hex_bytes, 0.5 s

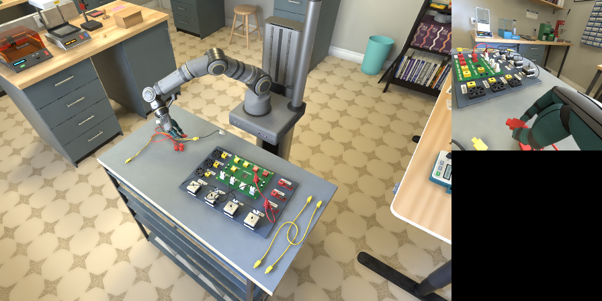R -240 833 877, 58 82 -1, -2 1 -100, 3, tips 13 28 104, 13 51 105, 6 38 54. Base. Camera 1758, -4 73 68, 100 5 0

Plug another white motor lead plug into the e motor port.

743AB87555677FDBA3FFF8068217F280C7D47F6800800800800800800
